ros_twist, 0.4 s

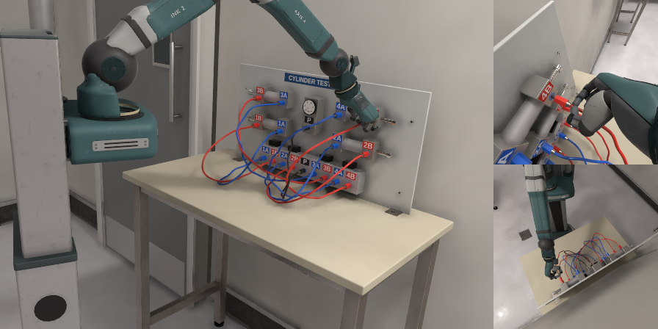R 766 4 1106, 41 58 -71, 41 -81 -42, 0, tips 17 38 107, 19 52 109, 7 45 63. Base. Camera -115 -1030 1396, 42 85 -31, 90 -43 5

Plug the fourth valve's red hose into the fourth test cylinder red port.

twist: {linear: {x: 0.006, y: 0.004, z: 0.004}, angular: {x: 0.00, y: 0.00, z: 0.00}}
gripper: {position: 0.000}
thumb: {thumb_x: 0.000, thumb_y: 0.000, thumb_z: 0.000}
index: {index_x: 0.000, index_y: 0.000, index_z: 0.000}
middle: {middle_x: 0.000, middle_y: 0.000, middle_z: 0.000}
cmd_vel: {linear: {x: 0.000, y: 0.000}, angular: {z: 0.000}}
